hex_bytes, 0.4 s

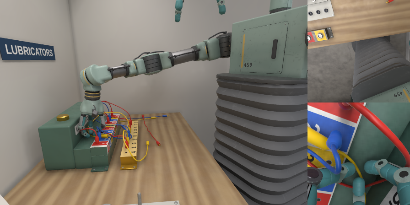R -269 289 687, -14 99 1, -99 -14 9, 17, tips 0 -14 145, 15 9 147, -15 9 146. L 116 -134 556, 0 100 0, -40 0 91, 142, tips 0 82 147, 71 -41 147, -71 -41 147. Base. Camera 384, -1 23 97, 100 3 0

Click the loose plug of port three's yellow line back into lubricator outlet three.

800800800800800800E088008547FA7C77E37FF8487D57FE800800800800800800000800800800800800800800800800800800800
